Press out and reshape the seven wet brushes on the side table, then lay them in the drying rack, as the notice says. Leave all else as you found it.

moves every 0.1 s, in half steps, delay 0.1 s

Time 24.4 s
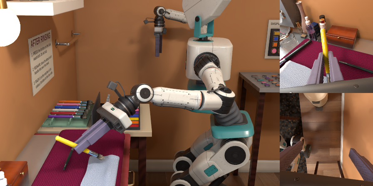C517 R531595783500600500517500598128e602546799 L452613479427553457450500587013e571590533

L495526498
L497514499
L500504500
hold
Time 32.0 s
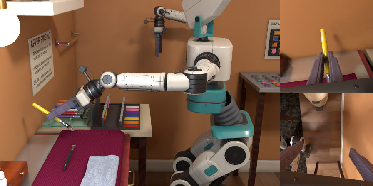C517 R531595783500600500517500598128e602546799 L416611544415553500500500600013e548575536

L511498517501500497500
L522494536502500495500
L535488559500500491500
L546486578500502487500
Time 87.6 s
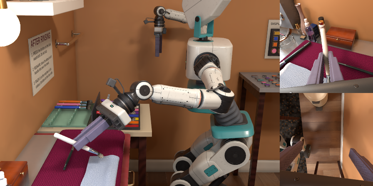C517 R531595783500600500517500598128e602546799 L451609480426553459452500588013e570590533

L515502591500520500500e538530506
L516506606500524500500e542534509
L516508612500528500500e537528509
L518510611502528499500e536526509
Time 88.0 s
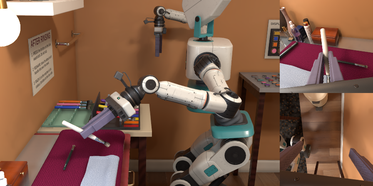C517 R531595783500600500517500598128e602546799 L455608499421553470465501594013e578595534

L518508611502526499500e531522509
L518506611503526501500e527518509
L517508609502526499500e524516508
L515510599500524500500e521514507
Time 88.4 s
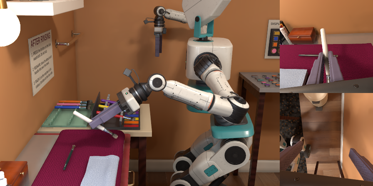C517 R531595783500600500517500598128e602546799 L458610521417553484481501598013e586600536

L508518581500520500500e513508505
L499528558502516499500e508506503
L488542535e504494498
L476550514e496474491
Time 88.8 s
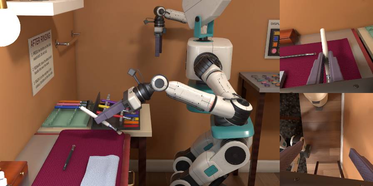C517 R531595783500600500517500598128e602546799 L461613541415553497497501600013e589602537

L464540504500502500500e480462485
L456522501e464460484
L446510499
L437502499
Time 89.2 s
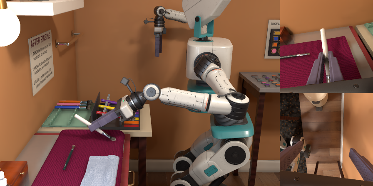C517 R531595783500600500517500598128e602546799 L453622544415553500500500600013e584595535

L436500500
L436500500
L436498500
L436498500
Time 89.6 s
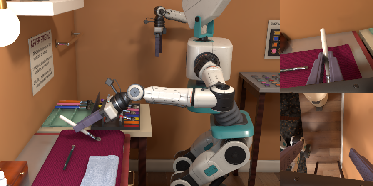C517 R531595783500600500517500598128e602546799 L439623544415553501500500600013e570587532

L436500500
L437498499
L446492499
L458484500
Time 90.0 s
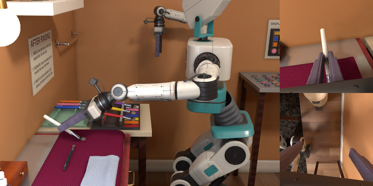C517 R531595783500600500517500598128e602546799 L424623544415553501500500600013e555579534

L471466501
L484452499
L491454500
L494466501
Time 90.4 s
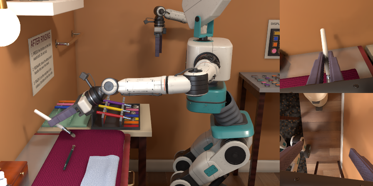C517 R531595783500600500517500598128e602546799 L417616544415553500500500600013e549575536

L496484500
hold
hold
L502500499
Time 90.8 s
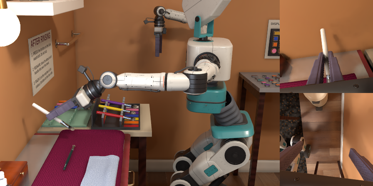C517 R531595783500600500517500598128e602546799 L416611544415553500500500600013e548575536

hold
L502500504
L508498521499500498500
L517494540500500496500
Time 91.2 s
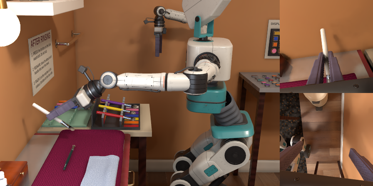C517 R531595783500600500517500598128e602546799 L416612544415553500500500600013e548575536

L526490567501500493500
L534490588500500491500
L537490595499500489500
L540490596499500489500
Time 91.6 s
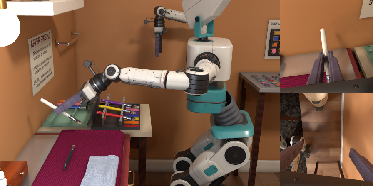C517 R531595783500600500517500598128e602546799 L421610555417556500500500600013e549575536

L541490598501502488500
L539490599501502488500e473474513
L539492599501500488500e465464519
L538492597499500489500
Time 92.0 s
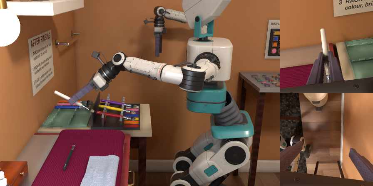C517 R531595783500600500517500598128e602546799 L431608580423564500500500600013e545571538

L540496596499502489500
L541500598501502488500
L539502599501500488500
L539504599500500487500
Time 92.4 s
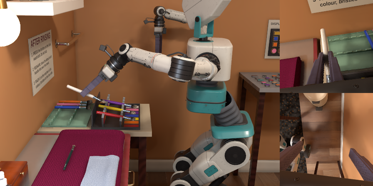C517 R531595783500600500517500598128e601546799 L440606602428569500500500600013e536563543

L539506599501502488500e449456551
L541510598499502489500
L540510596499500489500
L540512596501500488500
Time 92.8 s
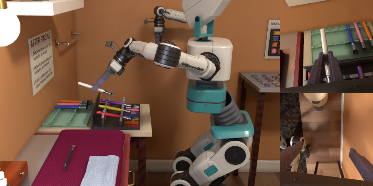C517 R531594783500600501517500598128e602546799 L449608624434575500500501600013e523554555

L540510596501502488500
L541510598502502490500e460470582
L541510598502500490500e464470586
L540510596501500488500
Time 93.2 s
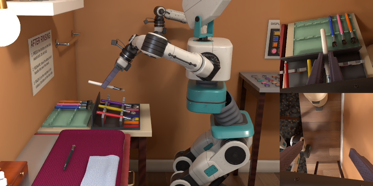C517 R531595783500600501517499598128e602546799 L457610645441581500500500600013e513547573

L538520588500502491500
L537532577500502496500
L534542552
L527546529502500504500
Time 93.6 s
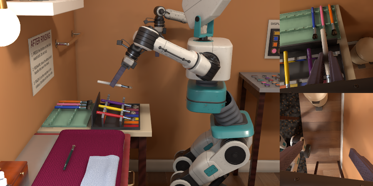C517 R531595783500600501517500598128e602546799 L466615665446584499500501600013e506544592

L517540512
L511530504501502502500
hold
L502504499
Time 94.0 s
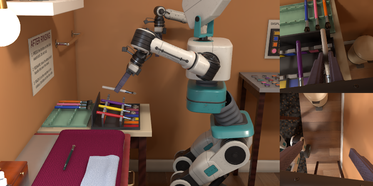C517 R531595783500600500517500598128e602546799 L470623669444583500501500600013e503547597

hold
hold
L499518498
L499534498
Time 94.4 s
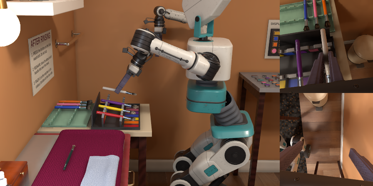C517 R531595783500600500517500598128e602546799 L471624669444583500501500600013e503547597

L500536500
L500528500501500502500e496508511
L500524500
L500520500500500500520
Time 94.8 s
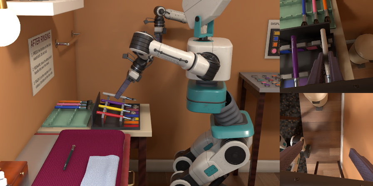C517 R531595783500600500517500598128e602546799 L471631669444583500501500600013e502550598

L500512500
hold
hold
hold
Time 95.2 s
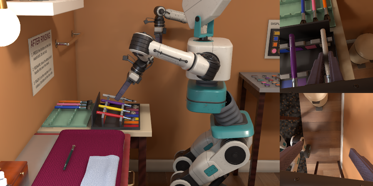C517 R531595783500600500517500598128e602546799 L471634669444583500501500600022e501551599

hold
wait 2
L496478500
L490454498501500497500
L482434495500500496500
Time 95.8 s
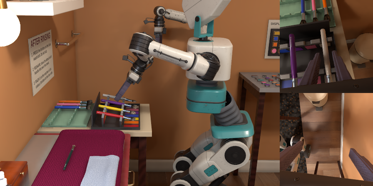C517 R531595783500600500517500598128e602546799 L470632669444583500501500600033e502551598

L472428493499500494500
L452446483499500494500
L431470471499500494500
L415492463500500491500
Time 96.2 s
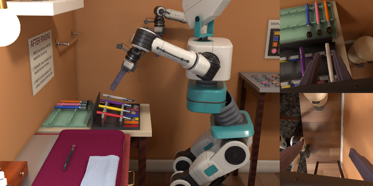C517 R531595783500600500517500598128e602546799 L463618667448585500501500600033e504546593

L407506459500500491500
L404510458501500493500
L405512459501500493500
L406520466498500492500
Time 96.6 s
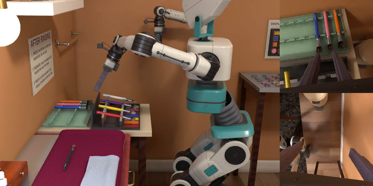C517 R531595783500600500517500598128e602546799 L443618658454589501501500600033e503552589

L408528476499500494500
L422532486500500496500
L439532494501500497500
L456526501499500498500
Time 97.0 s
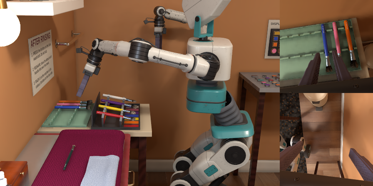C517 R531595783500600500517500598128e602546799 L426623652459591500500500600033e500559594

L472518502
L486510502
hold
L501500502
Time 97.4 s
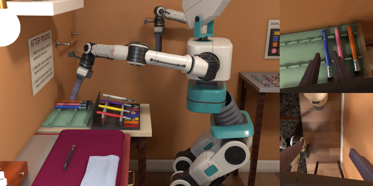C517 R531595783500600500517500598128e602546799 L417628652461592500501500600033e498563600

hold
hold
hold
L496522500
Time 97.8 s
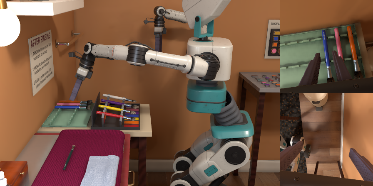C517 R531595783500600500517500598128e602546799 L417628652461592500501500600033e498563600

L491542500
L487552502500498500500
L485546501
L487538500
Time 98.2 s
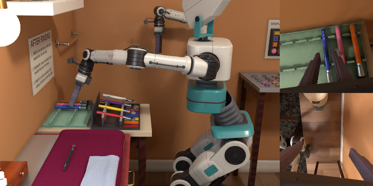C517 R531595783500600500517500598128e602546799 L415637652461592500500500600033e497567602

L488528499
L494514501
hold
hold
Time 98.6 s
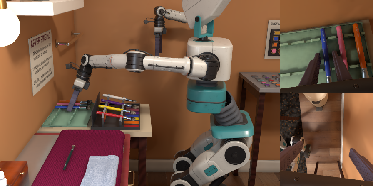C517 R531595783500600500517500598128e602546799 L413642652461592500500500600033e496571604

L499498498500500500467
hold
hold
hold
hold
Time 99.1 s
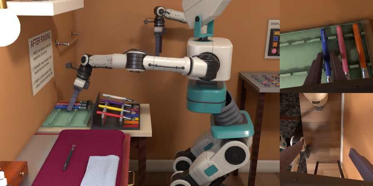C517 R531595783500600500517500598128e602546799 L413642652461592500500500600013e496571604

hold
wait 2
L500478500
L500454500
L502428495
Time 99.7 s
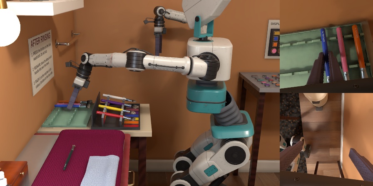C517 R531595783500600500517500598128e602546799 L413638652461592500500500600013e496570604

L504412485e510452488
L509420463499496503500
L514440438499494507500
L517464416497494508500
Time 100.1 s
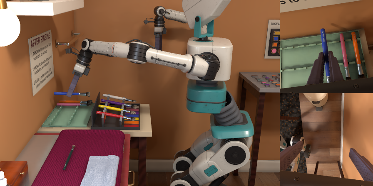C517 R531595783500600500517500598128e602546799 L414621646459591499498501600013e498560600

L519478402497492508500
L522486398497490508500
L524490397497490508500
L524490397497492508500
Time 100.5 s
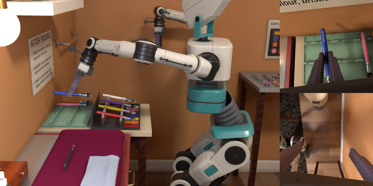C517 R531595783500600500517500598128e602546799 L419616624452588494491502600013e505556579

L523490396496492511500
L523490396496490511500e552502428
L522490398497490508500
L522488398497492508500
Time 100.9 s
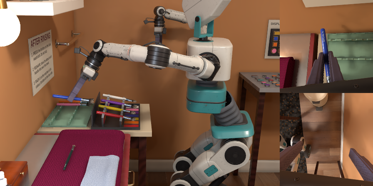C517 R531595783500600500517500598128e602546799 L424614601446583489485503599013e516557561

L523490396495492509500
L523490396496490511500
L523488396496490511500
L523488396498492510500
